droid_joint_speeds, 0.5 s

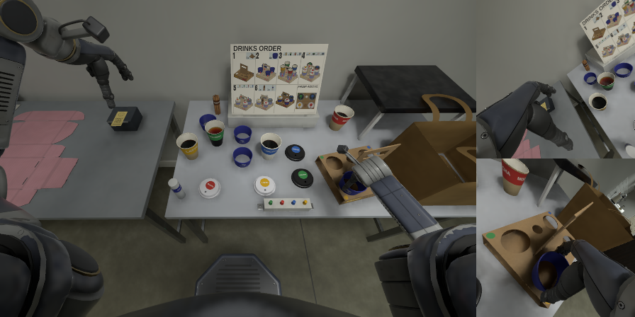R joints 90 51 -103 99 13 -76 81, 421 -445 89, 1 0 -100, 51 -86 0, 81, tips 15 -3 124, 24 93 125, 6 93 125, -10 43 56, -22 41 51. L joints 57 82 -50 95 65 -97 24, 526 313 422, 0 0 -100, -100 0 0, 96, tips 15 12 123, 23 -106 124, 6 -106 125, -10 -40 66, -21 -39 60. Torso joints 671. Base. Head 0 56. Camera 104 0 720, 56 0 -83, 0 -100 0

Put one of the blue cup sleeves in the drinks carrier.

[0.00, 0.00, 0.00, 0.00, 0.00, 0.00, 0.00, 0.00, 0.000, -0.041, -0.006, 0.001, 0.040, -0.003, 0.001, 0.036, 0.000, 0.000, -0.004, 0.008, -0.001, -0.001, 0.006, 0.00, 0.00, 0.00, 0.00, 0.00, 0.00, 0.00, 0.00, 0.000, 0.000, 0.000, 0.000, 0.000, 0.000, 0.000, 0.000, 0.000, 0.000, 0.000, 0.000, 0.000, 0.000, 0.000, 0.000, 0.000, 0.000, 0.000, 0.00, 0.00]
